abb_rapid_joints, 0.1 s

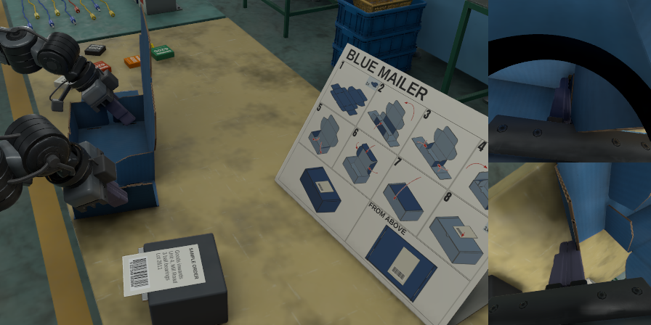R joints 23 -4 27 72 -56 -70 34, 609 -232 915, 40 36 -84, -3 92 39, 0. L joints 21 5 -32 71 8 -57 27, 627 109 871, 56 2 -83, -4 100 0, 7. Torso joints 558. Base. Camera 691 -920 1489, 16 78 -60, 98 -20 0
T_ROB_R: MoveAbsJ [23.0,-3.6,26.6,71.9,-55.9,-69.5,34.2], vmax, fine, tool0;
T_ROB_R: g_MoveTo 0.0;
T_ROB_L: MoveAbsJ [20.6,4.7,-31.8,70.9,7.8,-57.2,27.2], vmax, fine, tool0;
T_ROB_L: g_MoveTo 6.6;
Set_torso [557.8];
Set_base [0.0,0.0,0.0];

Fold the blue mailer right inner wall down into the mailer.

T_ROB_R: MoveAbsJ [21.9,-2.9,23.7,70.4,-52.4,-66.5,32.8], vmax, fine, tool0;
T_ROB_R: g_MoveTo 15.0;
T_ROB_L: MoveAbsJ [20.1,5.1,-33.0,69.9,8.9,-54.6,27.4], vmax, fine, tool0;
T_ROB_L: g_MoveTo 0.0;
Set_torso [556.6];
Set_base [0.1,0.0,0.0];
